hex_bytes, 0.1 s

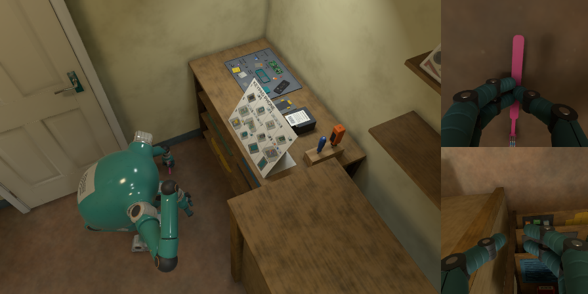R -188 1441 669, 26 96 4, -34 5 94, 22, tips 0 -20 145, 12 19 146, -12 19 147. L -476 2237 1412, -1 100 0, -99 -1 -14, 0, tips 0 7 145, 12 -7 146, -12 -6 147. Base. Camera 2275, -2 82 58, 100 3 0

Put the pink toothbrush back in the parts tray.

800800800800800800D2E8008008008008008008008008007FA8067ED800800800FFF800800800800800800800800800800800800
